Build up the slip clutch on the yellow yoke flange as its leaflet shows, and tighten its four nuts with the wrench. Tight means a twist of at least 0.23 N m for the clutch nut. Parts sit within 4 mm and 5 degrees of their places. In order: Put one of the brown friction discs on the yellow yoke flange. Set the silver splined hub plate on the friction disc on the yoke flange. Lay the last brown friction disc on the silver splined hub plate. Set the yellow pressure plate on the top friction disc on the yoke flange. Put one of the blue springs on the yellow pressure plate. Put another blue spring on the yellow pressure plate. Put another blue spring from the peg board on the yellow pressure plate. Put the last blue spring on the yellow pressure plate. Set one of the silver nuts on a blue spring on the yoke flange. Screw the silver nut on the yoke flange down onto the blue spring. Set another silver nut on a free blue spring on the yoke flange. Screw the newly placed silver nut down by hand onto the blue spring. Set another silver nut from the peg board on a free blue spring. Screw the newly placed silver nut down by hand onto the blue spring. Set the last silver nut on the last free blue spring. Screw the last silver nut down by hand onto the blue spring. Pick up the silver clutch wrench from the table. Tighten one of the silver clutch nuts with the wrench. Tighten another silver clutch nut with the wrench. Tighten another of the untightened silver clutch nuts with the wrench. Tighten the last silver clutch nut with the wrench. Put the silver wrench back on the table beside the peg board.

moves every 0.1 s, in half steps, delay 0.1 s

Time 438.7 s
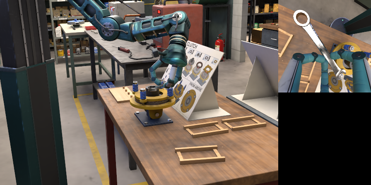C517 R520589555468595500493498600009t500492635i521512637m494503636e474537593

R497512500
R498504501500502500500
R500500500
R500500500
hold
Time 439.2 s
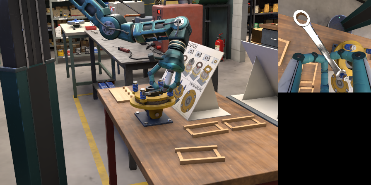C517 R518592554467594502502499600009t500492635i521512637m494503636e475536592

hold
R500500503501502502500
R500502507501506504500
R502502509501506504500
R503500510
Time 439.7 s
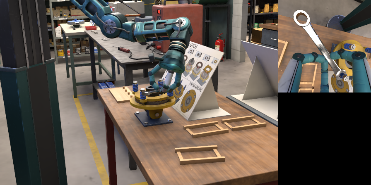C517 R518592555465594503505498600009t500492635i521512637m494503636e476535592

R503500510501498502500
R508498507500494500500
R510498503500492500500
R510498500500490500500
R512500499500488500500
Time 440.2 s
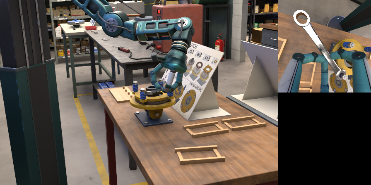C517 R520592557464593502501498600009t500492635i521512637m494503636e478534593

R513500498500490500500
R512498499500490500500
R513498500500488500500
R511500502500486500500
R511500502500486500500
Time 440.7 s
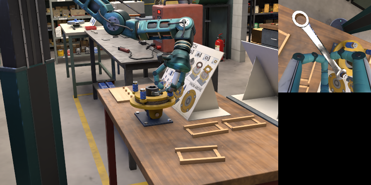C517 R523592556464593498490498599009t500492635i521512637m494503636e479533594

R511500502500486500500
R511498502500486500500
R512498503500486500500
R511500504500486500500
R508500504502488499500
